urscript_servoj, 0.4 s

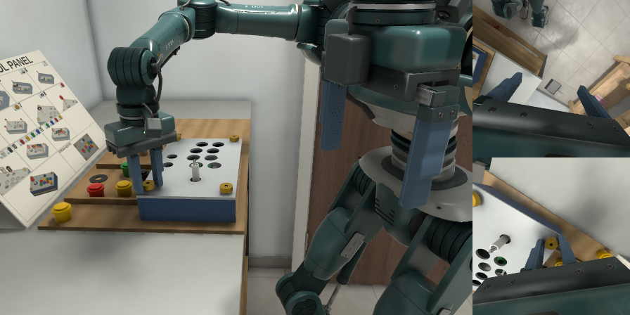R joints 96 19 -105 80 -82 78 -53, 514 -65 84, 0 0 -100, 92 39 0, 29. L joints 106 71 -78 124 -70 109 -123, 335 290 256, 0 0 -100, 0 100 0, 110. Torso joints 407. Base. Camera 546 537 401, -29 -86 -42, -95 32 -1
servoj([1.6794, 0.3244, -1.8300, 1.3956, -1.4260, 1.3689, -0.9244]) # right
rq_move(188) # right
servoj([1.8553, 1.2329, -1.3689, 2.1557, -1.2172, 1.9020, -2.1490]) # left
rq_move(0) # left
set_torso([0.407])
set_base([0.000, 0.000, 0.0000])

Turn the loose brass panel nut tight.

servoj([1.6578, 0.3296, -1.8022, 1.3954, -1.4523, 1.3855, -1.8255]) # right
servoj([1.8516, 1.2352, -1.3710, 2.1592, -1.2213, 1.8976, -2.1499]) # left
set_torso([0.409])
